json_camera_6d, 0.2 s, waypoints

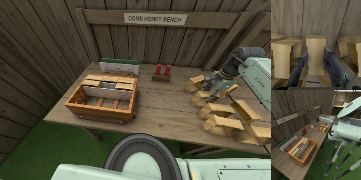R 424 31 536, 0 66 75, -2 -75 66, 39. Base. Head 8 49. Camera 519, 0 -66 -75
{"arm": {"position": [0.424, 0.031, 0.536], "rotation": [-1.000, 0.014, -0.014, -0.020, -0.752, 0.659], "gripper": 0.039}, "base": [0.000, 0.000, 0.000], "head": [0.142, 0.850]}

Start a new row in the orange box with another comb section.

{"arm": {"position": [0.423, 0.014, 0.517], "rotation": [-1.000, 0.013, -0.014, -0.019, -0.752, 0.659], "gripper": 0.035}, "base": [0.000, 0.000, 0.000], "head": [0.141, 0.850]}
